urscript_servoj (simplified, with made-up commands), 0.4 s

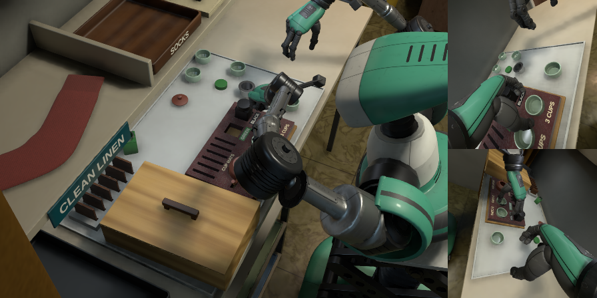R joints 11 78 44 120 114 -92 -22, 413 -322 959, 0 1 -100, 58 82 0, 62, tips 15 8 125, 24 85 125, 6 85 125, -10 40 66, -21 39 60. L joints 148 18 -110 116 91 -43 57, 438 -115 880, -2 -2 -100, -68 74 0, 61, tips 15 -8 125, 24 -84 126, 6 -85 125, -10 -42 60, -22 -40 53. Torso joints 103. Base. Camera 202 840 1866, 24 -61 -76, -93 -36 0
right: servoj([0.1951, 1.3652, 0.7615, 2.0970, 1.9942, -1.6112, -0.3781])
right: rq_move(91)
right: set_thumb([0.015, 0.008, 0.125])
right: set_index([0.024, 0.085, 0.125])
right: set_middle([0.006, 0.085, 0.125])
right: set_ring([-0.010, 0.040, 0.066])
right: set_little([-0.021, 0.039, 0.060])
left: servoj([2.5890, 0.3212, -1.9238, 2.0313, 1.5812, -0.7538, 0.9893])
left: rq_move(93)
left: set_thumb([0.015, -0.008, 0.125])
left: set_index([0.024, -0.084, 0.126])
left: set_middle([0.006, -0.085, 0.125])
left: set_ring([-0.010, -0.042, 0.060])
left: set_little([-0.022, -0.040, 0.053])
set_torso([0.103])
set_base([0.000, 0.000, 0.0000])

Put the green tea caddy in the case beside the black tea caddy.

right: servoj([0.1953, 1.3665, 0.7610, 2.0963, 1.9946, -1.6105, -0.3783])
right: set_ring([-0.010, 0.040, 0.065])
right: set_little([-0.021, 0.039, 0.059])
left: servoj([2.6318, 0.4472, -1.9561, 2.0083, 1.5814, -0.8914, 1.0976])
left: rq_move(95)
left: set_thumb([0.015, -0.009, 0.125])
left: set_middle([0.006, -0.084, 0.125])
left: set_ring([-0.010, -0.040, 0.066])
left: set_little([-0.021, -0.039, 0.059])
